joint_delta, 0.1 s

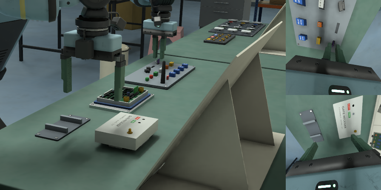R joints 133 39 -96 78 -83 92 -54, 610 -268 114, 1 0 -100, 100 5 1, 109. L joints 135 76 -106 108 -89 85 -55, 463 432 41, 0 0 -100, -100 -5 0, 15. Torso joints 326. Base. Camera 1104 -1095 412, -39 87 -30, 90 43 5

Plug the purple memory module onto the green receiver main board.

L494499498500496493502500 B500500500
